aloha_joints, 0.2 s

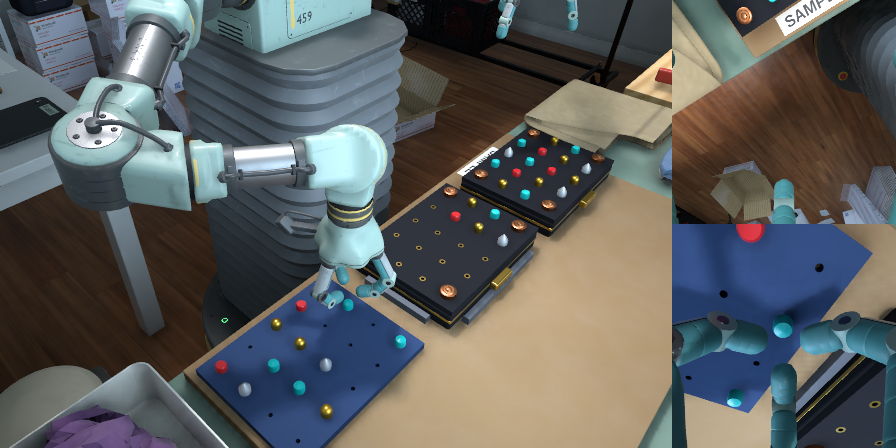R joints 68 54 -82 115 -138 103 117, 428 -270 65, 0 0 -100, -1 100 0, 24, tips 0 -20 133, 18 10 132, -17 10 132. L joints 105 65 -80 131 -117 130 -68, 343 295 304, 0 0 -100, 0 -100 0, 142, tips 0 82 147, 71 -41 147, -71 -41 147. Torso joints 334. Base. Camera 796 -679 661, -53 55 -64, 72 70 1
[1.826, 1.132, -1.397, 2.279, -2.033, 2.260, -1.188, 1.00, 0.000, 0.082, 0.147, 0.071, -0.041, 0.147, -0.071, -0.041, 0.147, 1.183, 0.949, -1.436, 1.999, -2.413, 1.805, 2.039, 0.17, 0.000, -0.020, 0.133, 0.018, 0.010, 0.132, -0.017, 0.010, 0.132, 0.334, 0.000, 0.000, 0.000]

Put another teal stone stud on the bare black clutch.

[1.826, 1.132, -1.397, 2.280, -2.033, 2.260, -1.187, 1.00, 0.000, 0.082, 0.147, 0.071, -0.041, 0.147, -0.071, -0.041, 0.147, 1.179, 0.951, -1.437, 1.996, -2.415, 1.800, 2.038, 0.17, 0.000, -0.020, 0.132, 0.018, 0.010, 0.132, -0.017, 0.010, 0.132, 0.334, 0.000, 0.000, 0.000]
